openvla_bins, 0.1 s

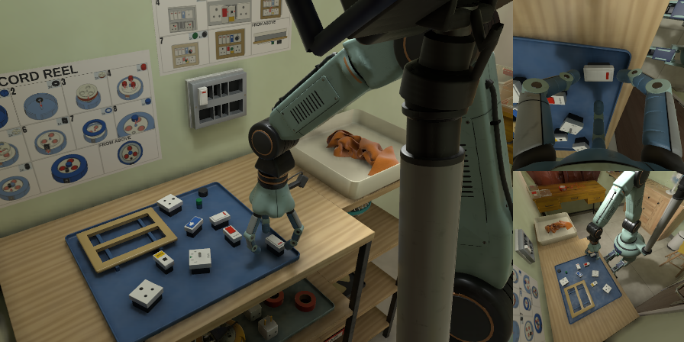R 30 149 931, -1 85 52, 21 51 -83, 62, tips 0 -39 146, 34 20 146, -33 20 146. Base. Camera 663, 1 -85 -53

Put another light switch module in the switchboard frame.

128 130 129 128 128 128 111 128 128 128 128 128 128 128 128 128 128 128 128
